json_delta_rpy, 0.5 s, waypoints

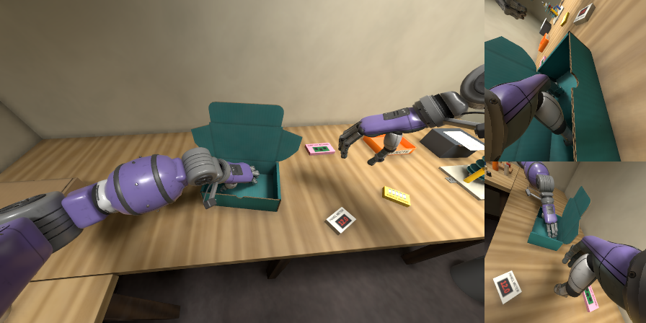R 465 -306 179, -1 2 -100, 47 88 1, 48, tips 15 16 124, 21 79 125, 4 78 125, -13 79 122. L 494 10 14, 33 9 -94, -31 95 -2, 96, tips 15 13 123, 20 -108 123, 4 -106 126, -13 -107 122. Base. Head 0 46. Camera 162 0 475, 69 0 -72, 0 -100 0

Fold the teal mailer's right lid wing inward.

{"right": {"position": {"x": 45.2, "y": 40.7, "z": -38.4}, "rotation": {"roll": 10.1, "pitch": 2.4, "yaw": 14.1}, "grip": 0.93, "thumb": {"thumb_x": 0.0, "thumb_y": -20.9, "thumb_z": 0.1}, "index": {"index_x": 0.0, "index_y": 20.2, "index_z": 0.1}, "middle": {"middle_x": 0.0, "middle_y": 20.4, "middle_z": 0.0}, "ring": {"ring_x": 0.0, "ring_y": 20.5, "ring_z": 0.1}}, "left": {"position": {"x": 3.4, "y": 1.3, "z": -6.5}, "rotation": {"roll": -0.3, "pitch": 0.2, "yaw": 7.2}, "grip": 0.94, "thumb": {"thumb_x": 5.9, "thumb_y": -3.1, "thumb_z": 0.8}, "index": {"index_x": 0.9, "index_y": 2.4, "index_z": 0.9}, "middle": {"middle_x": 0.0, "middle_y": -0.2, "middle_z": 0.0}, "ring": {"ring_x": 0.1, "ring_y": 0.7, "ring_z": 0.0}}, "base": {"forward": -0.1, "left": 0.1, "turn_left": 0.0}, "head": {"pan": 0.1, "tilt": 0.0}}
